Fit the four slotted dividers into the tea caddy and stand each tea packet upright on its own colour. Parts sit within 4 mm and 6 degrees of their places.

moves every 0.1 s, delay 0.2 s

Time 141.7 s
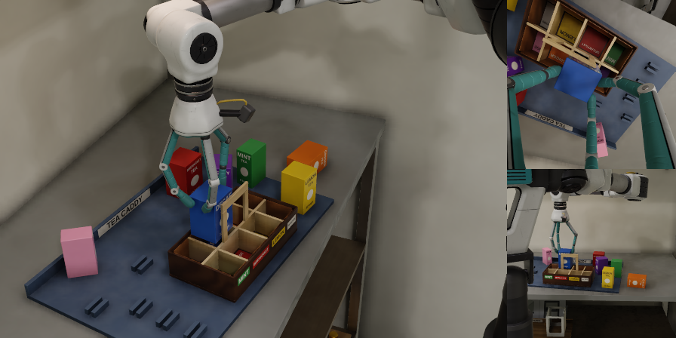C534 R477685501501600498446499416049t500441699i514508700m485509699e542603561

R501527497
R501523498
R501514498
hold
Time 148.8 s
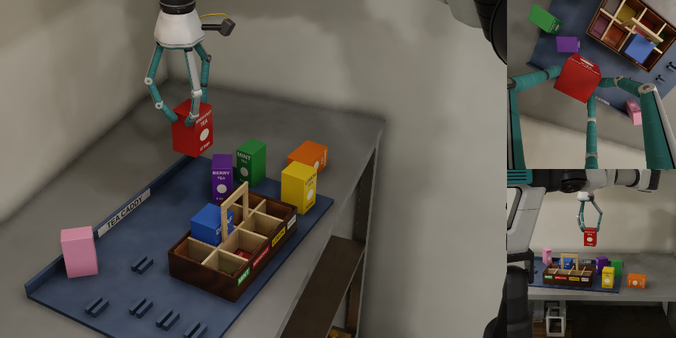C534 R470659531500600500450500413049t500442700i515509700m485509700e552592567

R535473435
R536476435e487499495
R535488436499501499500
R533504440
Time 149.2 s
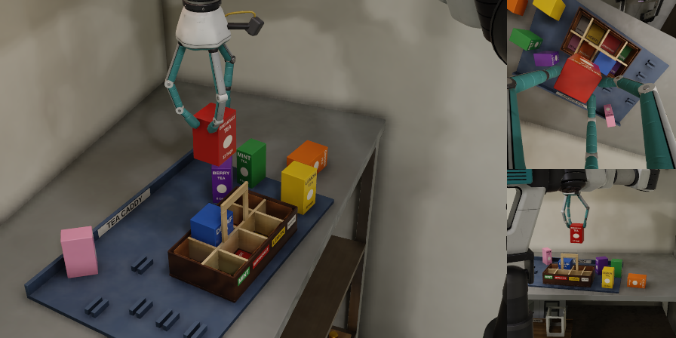C534 R482650509500600500450500413049t500442700i515509700m485509700e549592566

R525531455
R516553471
R508566487
R505567495
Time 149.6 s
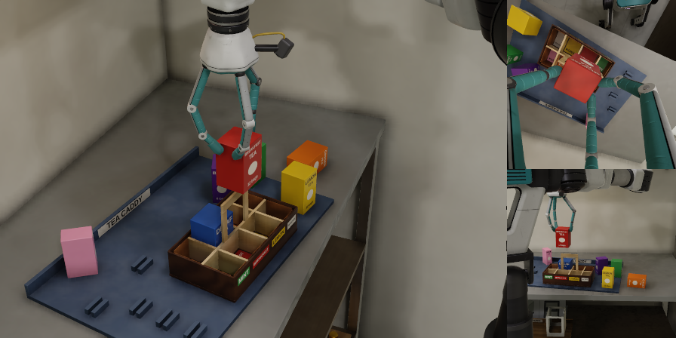C534 R491658493500600500449500414049t500442700i515509700m485509700e543596563

R503555499
R502539499
R501521499
hold
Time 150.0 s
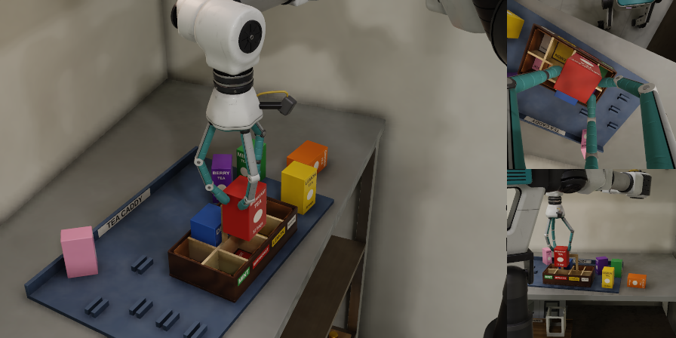C534 R492678492501600500449500414049t500442700i515509700m485509700e544601563

hold
hold
hold
R499504501501500500500
R498509502502499501500
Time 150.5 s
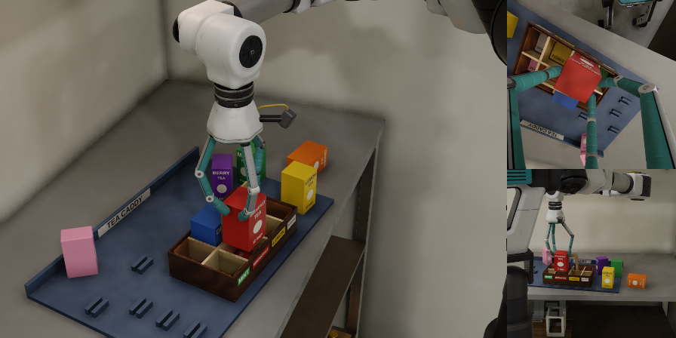C534 R492680492500600499449500414049t500442700i515509700m485509700e545602563

R498515502
R499517500
R500522499500500500500
R501526498
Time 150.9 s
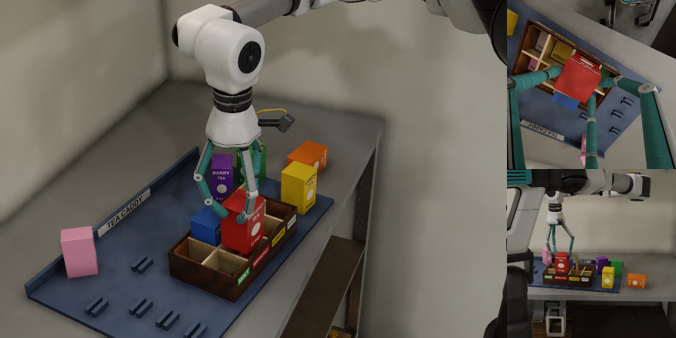C534 R491684493500600501450501413049t500442700i515509700m485509700e544604562

R501527498e500506498
R501523498e500504499
R501514498
hold
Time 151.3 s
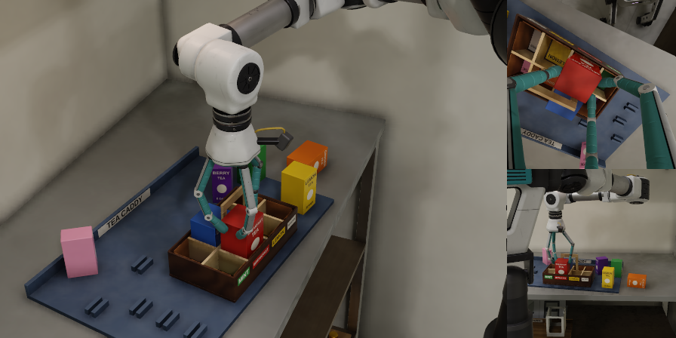C534 R491693492500600501450501413049t500442700i515509700m485509700e544606561

hold
hold
Rt500493500i503502500m497502500
Ri502501499
Rt500493499i502501499m498501499
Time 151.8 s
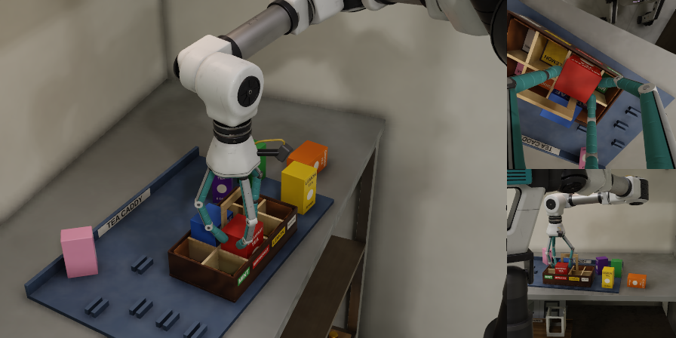C534 R491696492500600501450501413050t500441700i515509700m485509700e543606561

Rt500495500i504502500m497502500
Rt500498500i505502501m496502500
Ri505502500m496502500
Rt500501500i503502500m497502500
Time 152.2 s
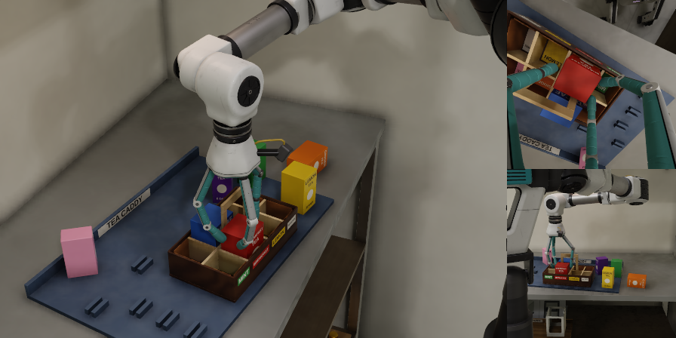C534 R491696492500600501450501413062t500432699i519511699m481511699e543606561

hold
hold
R501488499
R501475500
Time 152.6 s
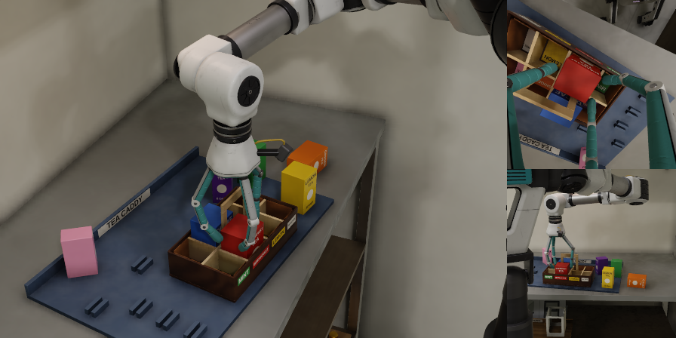C534 R491696492500600501450501413067t500433699i522513699m477513699e543606561

R501455504
R502443511
R503447531500501500500
R504462551
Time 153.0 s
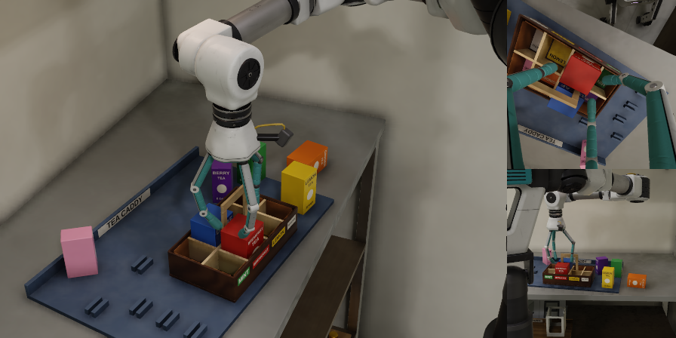C534 R491684494500600501450500414067t500433699i522513699m477513699e545602563

R505485568500502500500
R505503575500502500500
R505514578500503500500
R505518578
